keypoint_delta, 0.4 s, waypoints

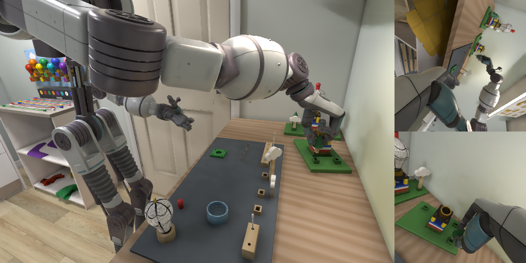R 370 316 593, 2 100 -1, 98 -2 -20, 7, tips 22 39 153, 24 76 155, 9 56 79. L -96 269 870, 10 -63 -77, -60 -66 45, 119, tips 21 14 152, 30 -130 154, 6 -130 154. Base. Camera 415, -3 40 92, 100 7 0

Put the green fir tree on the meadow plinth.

R499513499509500499496500501t501506499i500495499m500500500 L500500500499500499499500499t500500500 B500500500
